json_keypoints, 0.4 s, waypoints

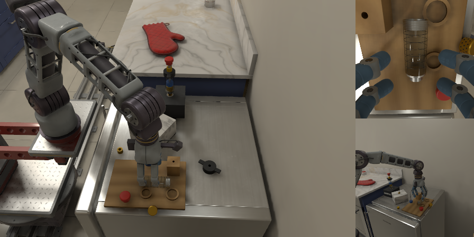R 776 -358 83, 0 0 -100, 0 -100 0, 53, tips 18 -34 147, 18 34 147, -18 35 147, -18 -35 146. Base. Camera 872 -805 746, -3 71 -70, 100 4 0
{"arm": {"points": [776.6, -358.0, 202.6, 776.2, -321.4, 82.7, 776.2, -394.1, 82.5], "thumb": [18.4, -34.2, 146.5], "index": [18.4, 34.5, 146.6], "middle": [-18.4, 34.6, 146.8], "ring": [-18.4, -34.7, 146.3]}, "base": [0.0, 0.0, 0.000]}

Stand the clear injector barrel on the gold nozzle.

{"arm": {"points": [778.5, -359.0, 153.6, 778.8, -326.0, 33.4, 777.6, -393.6, 33.8], "thumb": [18.4, -32.0, 146.3], "index": [18.4, 32.0, 146.4], "middle": [-18.4, 32.1, 146.6], "ring": [-18.4, -31.6, 146.1]}, "base": [0.0, 0.2, 0.000]}
